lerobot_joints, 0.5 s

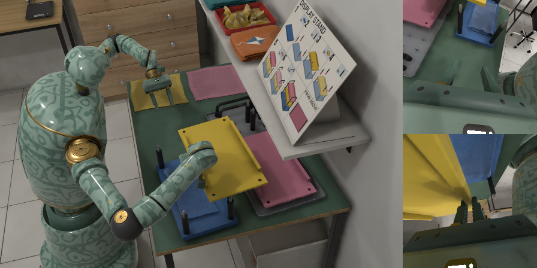R joints 109 74 -74 108 -78 97 -91, 497 -260 185, -5 69 -72, -99 -10 -3, 12. L joints 101 66 -73 136 119 -60 3, 451 105 147, 13 -73 -67, -98 -17 0, 53. Torso joints 126. Base. Camera 365 -1288 1237, 12 73 -67, 97 -22 -7
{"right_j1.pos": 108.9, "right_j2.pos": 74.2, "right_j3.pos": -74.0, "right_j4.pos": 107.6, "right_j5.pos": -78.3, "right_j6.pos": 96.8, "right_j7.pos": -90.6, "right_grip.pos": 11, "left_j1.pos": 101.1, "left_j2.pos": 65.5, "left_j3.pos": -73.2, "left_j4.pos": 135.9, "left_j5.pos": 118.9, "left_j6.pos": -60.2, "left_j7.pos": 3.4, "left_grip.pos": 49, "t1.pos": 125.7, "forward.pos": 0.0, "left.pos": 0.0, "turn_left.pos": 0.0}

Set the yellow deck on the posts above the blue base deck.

{"right_j1.pos": 107.1, "right_j2.pos": 84.4, "right_j3.pos": -71.8, "right_j4.pos": 119.0, "right_j5.pos": -74.9, "right_j6.pos": 95.3, "right_j7.pos": -89.7, "right_grip.pos": 0, "left_j1.pos": 101.1, "left_j2.pos": 65.6, "left_j3.pos": -73.2, "left_j4.pos": 135.9, "left_j5.pos": 118.9, "left_j6.pos": -60.2, "left_j7.pos": 3.5, "left_grip.pos": 49, "t1.pos": 125.8, "forward.pos": 0.0, "left.pos": -0.1, "turn_left.pos": 0.0}
